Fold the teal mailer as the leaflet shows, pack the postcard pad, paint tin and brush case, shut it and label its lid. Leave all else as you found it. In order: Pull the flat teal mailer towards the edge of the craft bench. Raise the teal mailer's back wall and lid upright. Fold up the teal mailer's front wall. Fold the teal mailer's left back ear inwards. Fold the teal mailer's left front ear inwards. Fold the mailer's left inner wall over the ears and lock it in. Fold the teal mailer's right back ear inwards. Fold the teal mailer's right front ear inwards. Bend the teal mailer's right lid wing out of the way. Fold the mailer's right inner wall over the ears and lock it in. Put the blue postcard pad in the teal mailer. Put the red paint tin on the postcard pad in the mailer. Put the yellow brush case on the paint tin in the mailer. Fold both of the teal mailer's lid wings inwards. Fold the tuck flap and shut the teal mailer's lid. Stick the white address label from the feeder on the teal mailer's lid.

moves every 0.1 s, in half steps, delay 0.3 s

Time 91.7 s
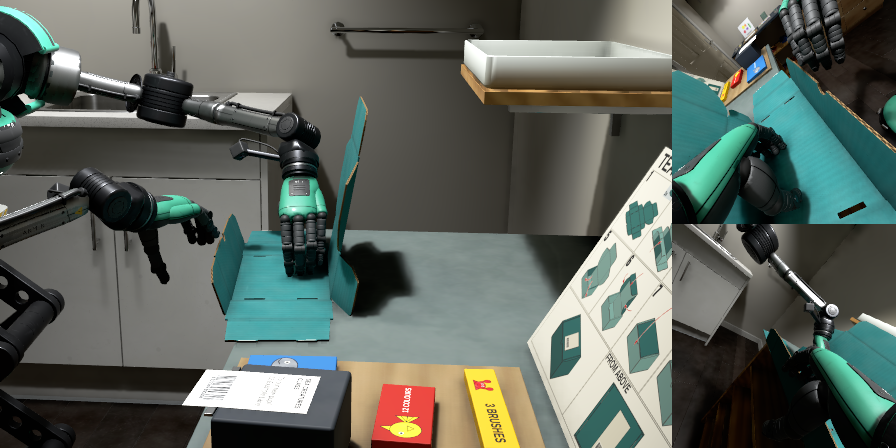C515 R441594560519592533542462582074t515503625i521591626m504591626r488592621l472592608e367571461 L482606586501600499495501600060t515488624i520412625m504413625r487410621l473409609e419550662

R536468500480534535500 Lm500498501
R540476500484538533500 Lt500506501
R538488502486540533500
R530498504484542531500
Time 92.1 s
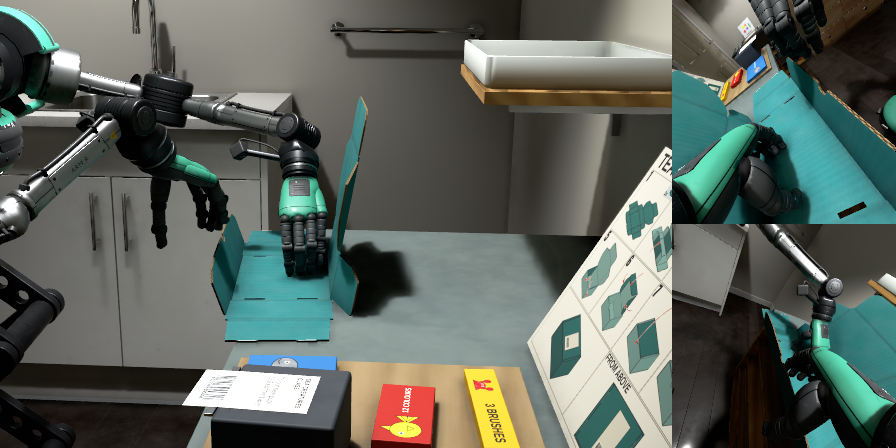C515 R444584558498600508560495580074t515503625i521591626m504591626r488592622l473592608e387572468 L482606586501600499494501600061t515488624i520412625m504413625r487410621l473409609e419550662

R522512505482542529500 Li501499500
R516524507484540527500
R514542507487534523500 Lt500507500
R514554505489526517500
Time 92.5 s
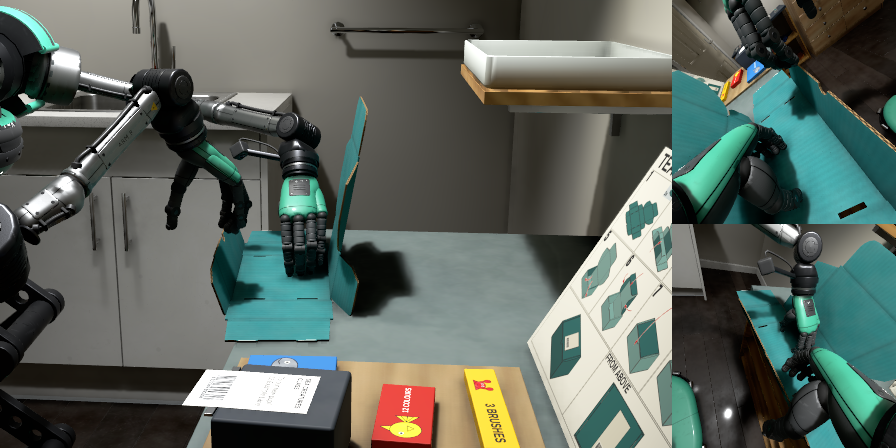C515 R450582558476597501580519557074t515503625i521591626m504591626r488592622l473592608e402570479 L482606586501600500494501600061t515488625i520413626m504412625r487410621l473409609e419550662

R510560503493516510500
R508558500
R518544501
R530528502
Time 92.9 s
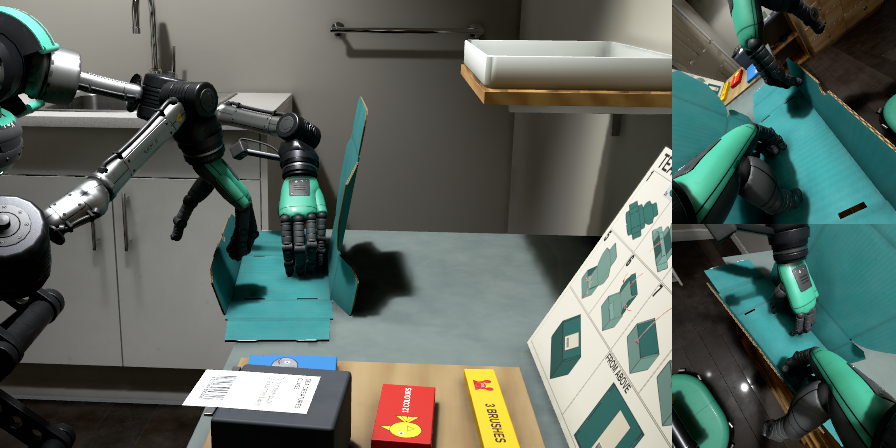C515 R452592559461592499586537534074t515503625i521591626m504591626r488592622l473592608e406572486 L482606586501600500494500600061t515488625i521413625m504412625r487410621l473409609e419550662

R538516502
R540510502
R538510502
R534512502
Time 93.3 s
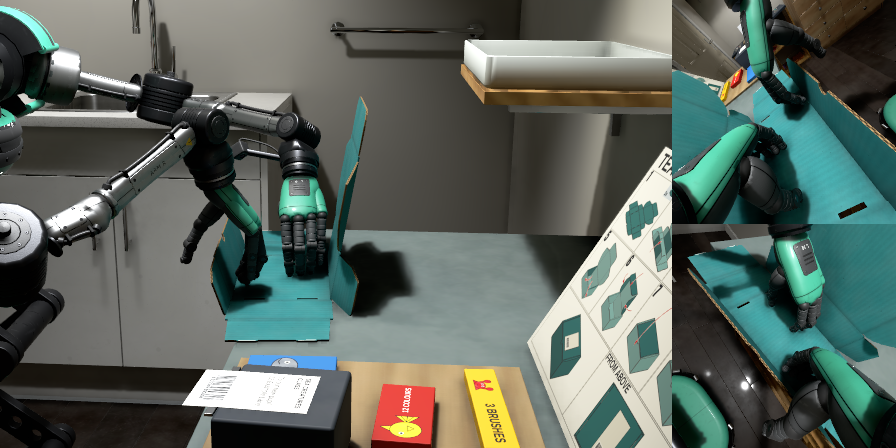C515 R456599559461592499586537534074t515503625i521591626m504591626r488592622l473592608e405573486 L482606586501600500494500600061t515488625i521413625m504412625r487410621l473409609e419550662

R522516501
R510520501
R504526498
R502528498t499501500m500501500r500498500l499500500
